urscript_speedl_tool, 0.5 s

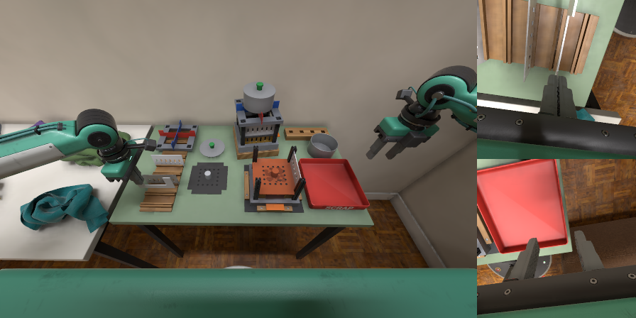R 424 389 341, 0 100 1, 100 0 -1, 48. L -317 467 302, 0 100 -1, -1 -1 -100, 1. Base. Head 0 50. Camera 576, 0 77 64, 100 0 0

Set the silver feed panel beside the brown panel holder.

speedl(in_tool([0.000, -0.001, 0.000, 0.00, 0.00, 0.00]), a=5) # right
rq_move(143) # right
speedl(in_tool([-0.014, -0.004, 0.065, 0.00, 0.00, 0.00]), a=5) # left
rq_move(255) # left
set_base([0.000, 0.000, 0.000])
set_head([0.00, 0.00])
